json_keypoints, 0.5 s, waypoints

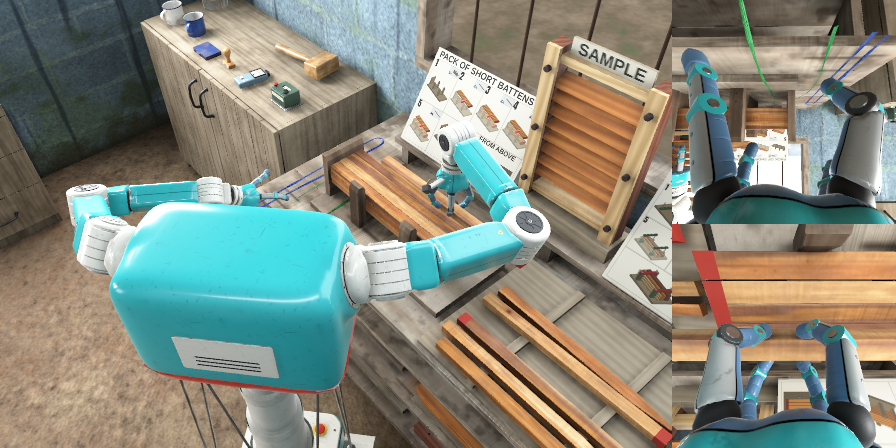R 459 -397 1007, 0 1 -100, 100 3 0, 40, tips 0 -27 123, 26 0 123, 0 27 123, -27 0 123. L 496 95 933, 56 -53 -64, 16 82 -54, 100, tips 0 57 123, 90 0 114, 0 -57 123, -90 0 114. Base. Camera -686 -356 2093, 69 16 -71, 16 -98 -6
{"right": {"points": [459.0, -398.2, 1127.5, 428.8, -398.4, 1007.5, 489.1, -396.4, 1007.5], "thumb": [0.0, -26.6, 122.6], "index": [26.5, 0.0, 122.6], "middle": [0.0, 27.1, 122.6], "ring": [-26.9, 0.0, 122.7]}, "left": {"points": [429.3, 158.3, 1009.5, 506.2, 144.3, 900.4, 486.7, 45.2, 965.6], "thumb": [0.0, 57.0, 122.9], "index": [90.0, 0.0, 113.8], "middle": [0.0, -56.6, 123.2], "ring": [-89.6, 0.0, 114.2]}, "base": [0.0, 0.0, 0.000]}

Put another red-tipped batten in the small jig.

{"right": {"points": [541.2, -319.2, 1119.1, 519.0, -319.1, 999.0, 564.5, -317.6, 999.2], "thumb": [0.0, -14.1, 117.6], "index": [8.2, 0.0, 115.2], "middle": [-1.0, 8.1, 115.6], "ring": [-7.6, 0.0, 114.6]}, "left": {"points": [429.1, 158.4, 1009.3, 506.1, 144.1, 900.4, 486.5, 45.4, 965.4], "thumb": [0.0, 56.5, 122.7], "index": [94.0, 0.0, 110.2], "middle": [0.0, -56.3, 123.0], "ring": [-93.2, 0.0, 111.3]}, "base": [0.0, -0.2, 0.000]}
